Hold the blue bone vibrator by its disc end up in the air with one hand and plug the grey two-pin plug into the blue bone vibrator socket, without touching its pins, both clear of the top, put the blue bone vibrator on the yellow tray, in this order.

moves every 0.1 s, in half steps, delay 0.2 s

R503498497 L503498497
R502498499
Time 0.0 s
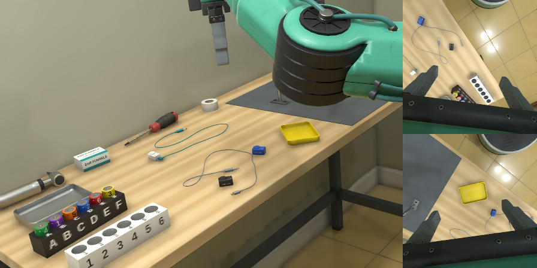C521 R555572564500600500502500400110e633517615 L502556488501600500501500400110e531539408

R503500500500502500500
R503502503496504498500
R502504506493506498500
R502508509490508498500
R503512510486510496500
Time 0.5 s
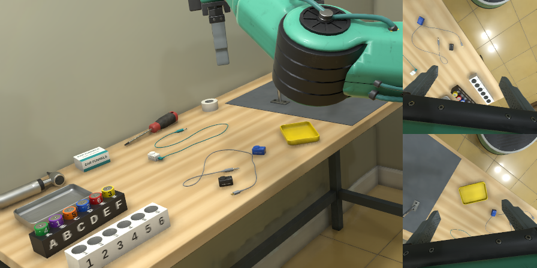C521 R555573564500600499500499400110e634518615 L502556488501600500501500400110e531539408

R502514512485512494500e503540516
R502518512484512493500e498548517
R499524511480514491500e497556518
R496528508478514489500e494558518
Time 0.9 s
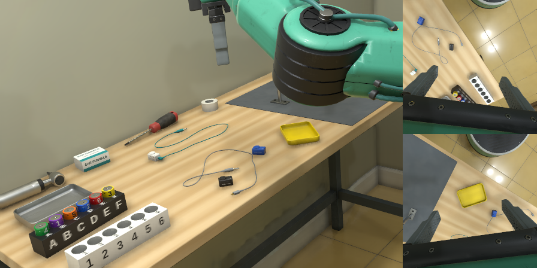C521 R555576567503599489493489401110e635524618 L502555488501600500501500400110e531539408

R495530504477512488500e488562517
R494534499476510486500e483568517
R491538495475510484500e473572514
R487540490475508482500e463572512
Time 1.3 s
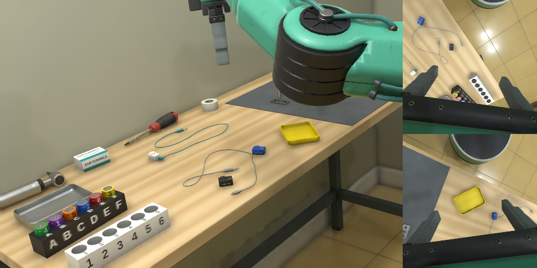C521 R554583569510595470481472406110e634540622 L502556488501600500501500400110e531539408

R483542483477506480500e458574511
R480542475477502480500e448568506
R476542468478500479500e439562500
R476540463481498477500e432556496 Le503500503
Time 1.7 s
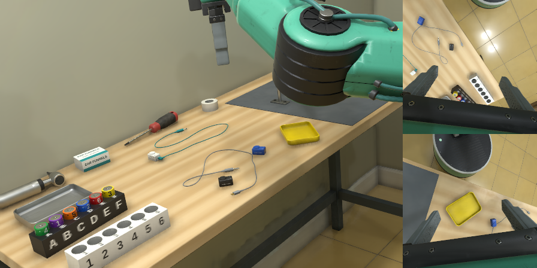C521 R551591567519587454472460413110e628551624 L502556488501600500501500400110e531539408

R475536459486496476500e427546495
R471530454488492476500e416538488
R471530454491490476500e412524483
R472526456497492477500e414514479
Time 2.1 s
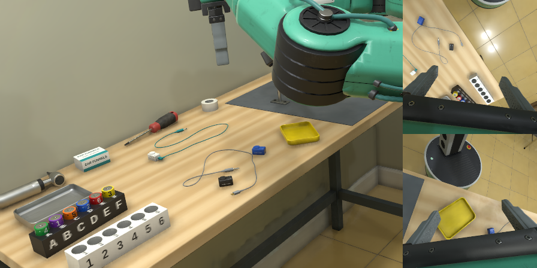C521 R545600559536573442465453419110e610564623 L502555488501600500501500400110e531539408

R473520457501492479500e417502477
R474516462504490479500e416496472
R474510467508490481500e417482470
R475506472512490483500e424474469
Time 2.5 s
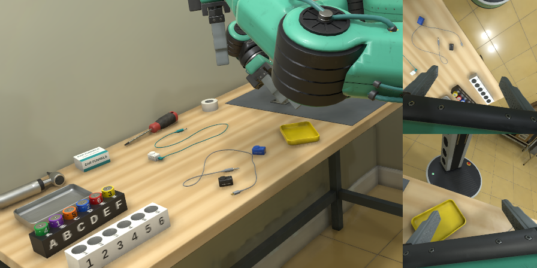C521 R539606551550565443463456418110e597565619 L502556488501600500501500400110e531539408

R474502477515492483500e428468468
R475498484517494486500e434462466 Le499500506
R477494490518494488500e442458467 Le499504506
R478490495518496491500e451456468
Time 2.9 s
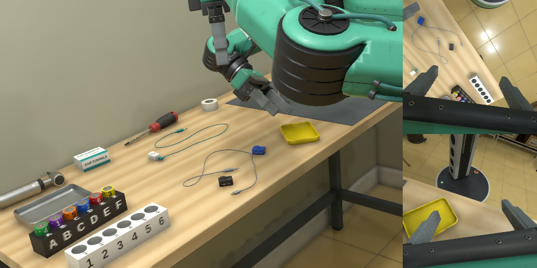C521 R533607545562561452464468412110e581560613 L502555488501600500501500400110e531539408

R479488499519498492500e455452467
R481486505518498493500e462454469
R482484507518500493500e469456471
R485484507517500496500e473462473
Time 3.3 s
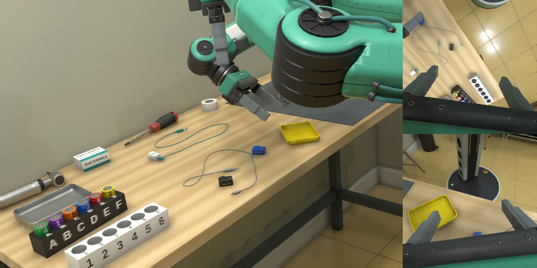C521 R527606544569562462464483408110e571550606 L502556488501600500501500400110e531540409

R488484507514500499500e480468478
R491486508512500498500e481474479
R494490505509502498500e487480484
R495492504e491488489
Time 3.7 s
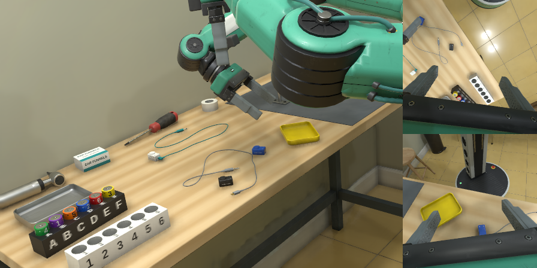C521 R523603547571564470464496407110e566540601 L502556488501600500501500400110e531540409

R498494501503500500500
hold
hold
hold
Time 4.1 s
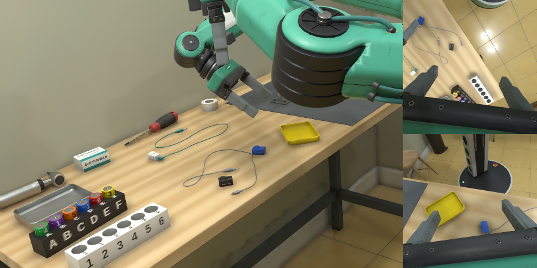C521 R522602548571564471463499407110e565539600 L502556488501600500501500400110e531540409

hold
hold
R505496496
hold
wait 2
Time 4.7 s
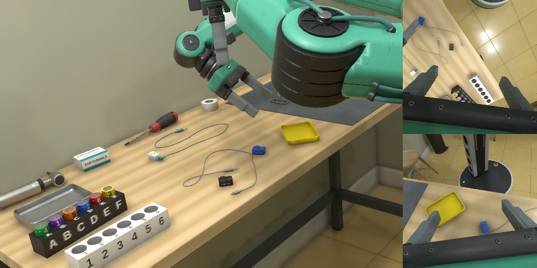C521 R522601547571564472463500407110e565538600 L502556488501600500501500400110e531540409

R497504497500500500460 L502508499500498500460e500498497
R493514495500500500460 L502522499500494500460e499498493
R488532492502500499460 L502544499501486502460e497500484
R482546491502500499460 L503564500501480502464e500494474
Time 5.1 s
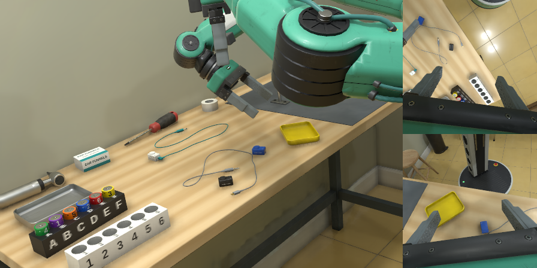C521 R522602547571564472463500407100e565538599 L502557488501600500502500400085e531539408

R476556489501500502468 L503580500500476500500e500494477
R474562487e467550478 L503590500500472500500e496516483
R477556488e471552480 L503594500501472502500e492540486
R482546491e475536479 L504590502503474500500e491550489
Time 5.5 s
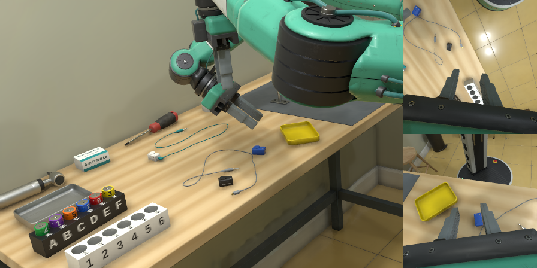C521 R517613545571564472464500407038e559542595 L502572489500600499518499402038e531538403

R487528493 L504578502502476499500e495540494
R495516494 L504562499500480500500e496536501
R500506497 L503538497498488501500e497528503
L503524500501492502500e498516501
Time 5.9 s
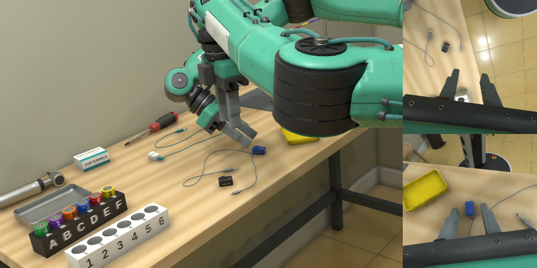C521 R513622544571564472464500407038e554550592 L503590489500600500536500407038e530546401

Le500504500
L502502496
hold
hold
